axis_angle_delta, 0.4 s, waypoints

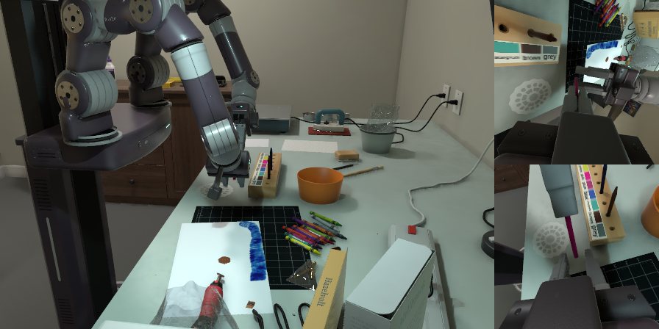R 379 -122 67, -1 71 -71, 100 0 -1, 30. L 380 -58 121, 0 -71 -70, 0 -70 71, 7. Base. Camera 539 -1031 442, -13 93 -34, 99 13 -1

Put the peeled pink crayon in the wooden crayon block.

right position: 0.5 -2.5 0.5; rotation: -0.29 0.66 -0.69 5.9; gripper: 3.0
left position: 1.0 3.4 1.4; rotation: 1.00 -0.01 0.01 5.7; gripper: 0.4
base: 0.0 0.0 0.0
